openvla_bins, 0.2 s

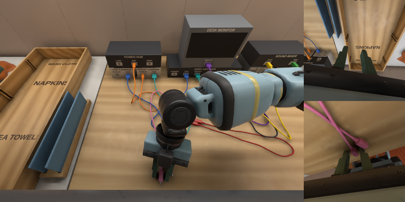R 26 206 366, -12 91 40, 97 20 -16, 26. L -390 -81 309, 7 38 92, -97 -20 16, 32. Base. Head 0 53. Camera 432, 0 -60 -80

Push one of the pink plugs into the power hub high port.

130 126 130 128 128 128 60 128 128 128 128 128 128 74 128 128 128 128 128
